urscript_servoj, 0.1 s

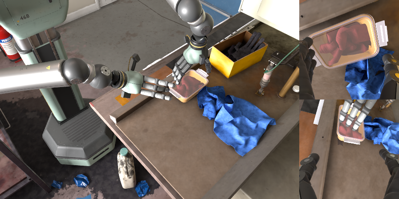R joints 78 14 -73 75 -49 3 129, 650 170 131, 19 78 -60, 92 8 39, 113, tips 0 -67 145, 23 103 129, 0 64 147, -23 103 129. L joints 112 23 -139 52 -70 39 4, 687 352 99, 1 0 -100, 40 92 0, 126, tips 0 74 145, 23 -72 147, 0 -72 147, -23 -72 146. Torso joints 776. Camera 1087 -222 789, -47 40 -78, 65 76 0
servoj([1.3553, 0.2479, -1.2828, 1.3123, -0.8577, 0.0543, 2.2561]) # right
rq_move(26) # right
set_thumb([0.000, -0.067, 0.145]) # right
set_index([0.023, 0.103, 0.129]) # right
set_middle([0.000, 0.064, 0.147]) # right
set_ring([-0.023, 0.103, 0.129]) # right
servoj([1.9580, 0.4031, -2.4179, 0.9130, -1.2156, 0.6856, 0.0739]) # left
rq_move(0) # left
set_thumb([0.000, 0.074, 0.145]) # left
set_index([0.023, -0.072, 0.147]) # left
set_middle([0.000, -0.072, 0.147]) # left
set_ring([-0.023, -0.072, 0.146]) # left
set_torso([0.776])

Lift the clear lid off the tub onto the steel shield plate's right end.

servoj([1.2825, 0.2155, -1.2410, 1.2265, -0.8128, 0.0734, 2.3357]) # right
set_thumb([0.000, -0.066, 0.144]) # right
set_index([0.023, 0.102, 0.129]) # right
set_ring([-0.023, 0.102, 0.129]) # right
servoj([1.9695, 0.4011, -2.4457, 0.9280, -1.1936, 0.6942, -0.3107]) # left
set_thumb([0.000, 0.075, 0.145]) # left
set_middle([0.000, -0.071, 0.146]) # left
